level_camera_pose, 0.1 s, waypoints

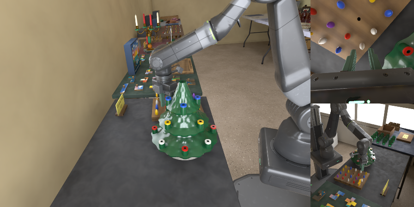R 11 406 679, 0 100 0, 64 0 -76, 28. Base. Camera 478, -5 50 86, 100 9 0
R503602420500600500564500424028 B500500500

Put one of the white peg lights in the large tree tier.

R503610419500600500565500424028
